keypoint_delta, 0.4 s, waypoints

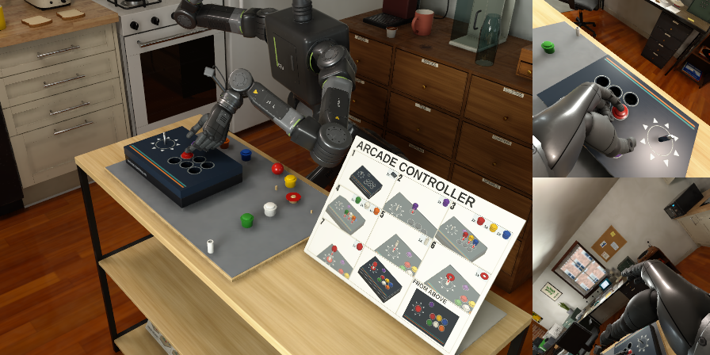R -244 440 1859, 14 3 -99, -98 -16 -14, 96, tips 15 -12 123, 21 106 124, 4 106 125, -13 107 122, -28 104 102. L -213 814 1461, -73 67 11, -6 -22 97, 32, tips 15 -13 124, 18 -77 125, 6 -44 74, -10 -40 66, -22 -40 59. Camera 909, 0 54 84, 100 0 0

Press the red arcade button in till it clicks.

R499500499499500501499501501 L496507501504501509504505501t499501500i496492501m500500500r500500500l500500501
